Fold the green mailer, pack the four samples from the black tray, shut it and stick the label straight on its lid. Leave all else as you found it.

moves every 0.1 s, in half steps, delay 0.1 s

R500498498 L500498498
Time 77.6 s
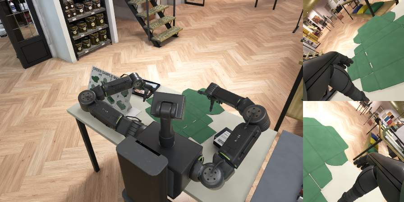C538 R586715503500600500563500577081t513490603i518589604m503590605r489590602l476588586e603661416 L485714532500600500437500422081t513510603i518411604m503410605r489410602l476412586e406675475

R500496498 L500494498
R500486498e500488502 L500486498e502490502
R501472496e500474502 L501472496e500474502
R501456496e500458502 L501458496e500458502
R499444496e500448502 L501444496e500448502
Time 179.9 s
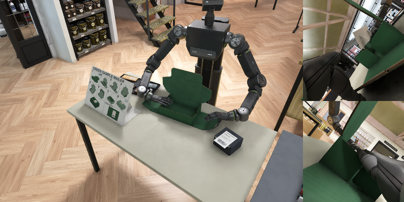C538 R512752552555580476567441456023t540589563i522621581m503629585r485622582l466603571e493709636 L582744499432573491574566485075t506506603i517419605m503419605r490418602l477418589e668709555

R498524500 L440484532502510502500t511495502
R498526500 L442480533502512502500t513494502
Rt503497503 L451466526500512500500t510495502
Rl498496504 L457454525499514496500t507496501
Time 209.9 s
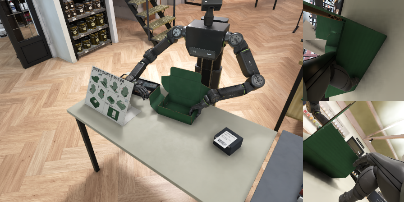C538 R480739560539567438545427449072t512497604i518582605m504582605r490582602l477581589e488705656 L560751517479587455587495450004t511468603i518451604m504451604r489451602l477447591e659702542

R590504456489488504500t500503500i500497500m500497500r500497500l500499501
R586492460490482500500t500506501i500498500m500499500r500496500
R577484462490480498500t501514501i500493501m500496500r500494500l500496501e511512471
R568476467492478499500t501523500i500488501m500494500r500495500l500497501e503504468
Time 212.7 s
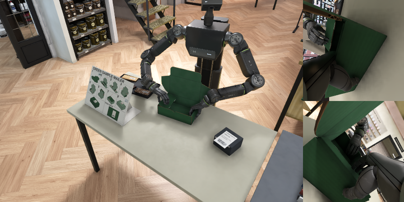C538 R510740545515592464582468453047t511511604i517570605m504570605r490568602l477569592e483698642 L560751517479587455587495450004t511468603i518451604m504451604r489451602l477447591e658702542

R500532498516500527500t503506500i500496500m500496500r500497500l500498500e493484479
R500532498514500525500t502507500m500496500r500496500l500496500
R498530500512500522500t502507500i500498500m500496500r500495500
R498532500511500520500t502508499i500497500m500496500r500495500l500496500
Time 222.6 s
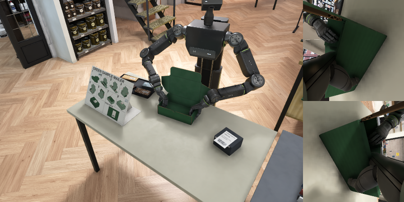C538 R506750547472587459587505451006t511533602i518551604m503552605r490550602l478550592e481696645 L560751517479587455587495450004t511467603i518451604m504451604r489451602l477447591e658702542

R500530498t503506499
R500530498497500504500t503505499i500501500m500499499
R500532498t503505499
Rt503504499
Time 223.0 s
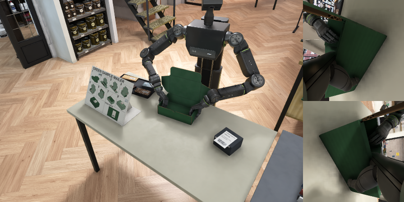C538 R506750547472587459587505451006t511532603i518551604m503551605r490550602l477551592e482697645 L560751517479587455587495450004t511467603i518451604m504451604r489451602l477447591e658702542

Ri500501500
R498530498
hold
hold
Rt503504499m500501500
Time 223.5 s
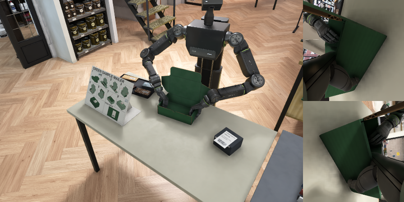C538 R506751547472587459587505451008t510531603i518552604m503550604r490550602l477551592e482697645 L560751517479587455587495451004t511467603i518451604m504451604r489451602l477447591e658702542

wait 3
R498530498t503504500i500501501
R499504496500500500500
hold
Rt503504499
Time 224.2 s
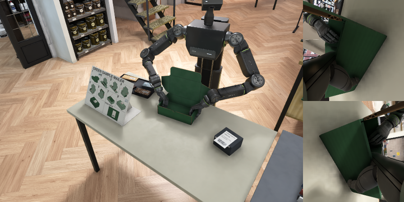C538 R507751547472587460587505451009t510530603i518553605m503551604r490550602l477551592e482697644 L560751517479587455587495451004t511467603i518451604m504451604r489451602l477447591e658702542

hold
hold
R501504496t502506498i500498499m500499500 L505524497
Rt503515495i500494498m500497499r500498499 L504520499t506471484i499512495l500501500
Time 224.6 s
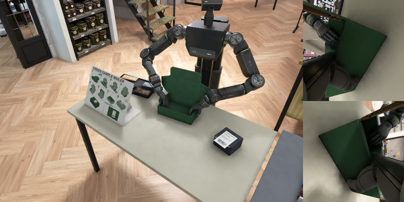C538 R506750547472587460587505451009t511531603i518554605m503551604r490550602l477551592e482697644 L560751517479587455587495450004t511467603i518451604m504451604r489451602l477447591e658702542

R498500498t504524489i499489496m500494498r500497499l500499500 L504514499t506472485i499511495m500506497
R499498496t504524488i499490496r500496499 L503510496t506473486r501504499
R494498487t504524488m501494498 L498508489t506474487i500510496
R491496478i500491497l500499500 L493506481t505475487
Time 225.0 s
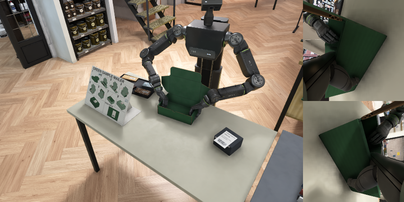C538 R506750547472587460587505451005t512533603i517550604m503550604r490549602l477550592e481697645 L560751517480587455587495450004t511468603i517451604m504451604r489451602l477448591e659702542

R488496476r500495498 L488504476m500506498
R488498478m500493497 L488506474
R490500484 L491506480t504476488
hold
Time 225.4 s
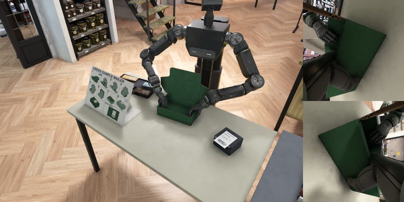C538 R504750544472587460587505451004t512533603i517550604m504550604r489550602l477550592e482697642 L559751514479587455587495450004t512468603i518451604m504451605r490451602l477448591e657701541

L499506496
R500500500
hold
hold
B496498496
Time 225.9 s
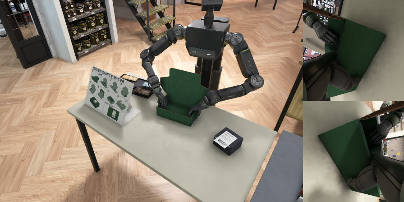C538 R504750543472587460587505451004t512533603i517550604m503550604r489550602l477550592e482697641 L558751513479587455587495450004t512468603i518451604m504451605r490451602l477448591e656701541

B485493483
B470486467
Lt504475488i499509496 B459482455
Lt505475488 B457480452
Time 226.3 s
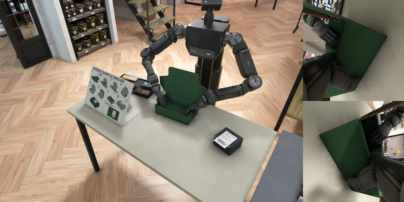C538 R501750552470587462585506447004t512534603i517550604m503550604r489550602l477550592e483697653 L553751519477587456584496446004t511468603i518451604m504451605r490451602l477448591e652701545

B463483458
Lt505476488r500505498 B476489473
R502504488t503523489 Li499510496
hold
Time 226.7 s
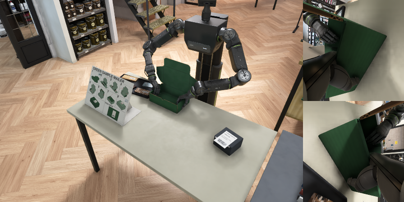C538 R492749584466587464578505437004t512533603i517550604m503550604r489550602l477549592e487697684 L541750546472586458577494437004t511468603i518451604m504451605r490451603l477448591e643701556

hold
hold
hold
hold
